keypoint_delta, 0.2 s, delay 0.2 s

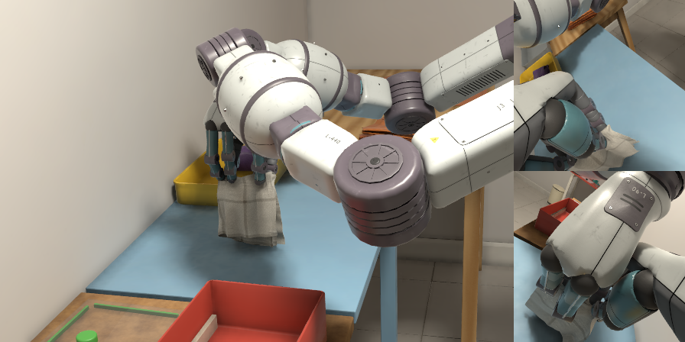R -86 492 1418, -5 99 -15, -37 -15 -92, 0, tips 22 52 152, 31 65 154, 7 62 153. L -19 491 1393, -5 98 -17, -37 -18 -91, 0, tips 19 -49 153, 29 -67 155, 4 -66 155. Base. Camera 645, -2 33 94, 100 6 0

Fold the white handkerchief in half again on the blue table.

R501510494482488443485478445t504530485i498480491m500490495 L502509500485476445482486443t507462483i499526488m502514493 B500500500
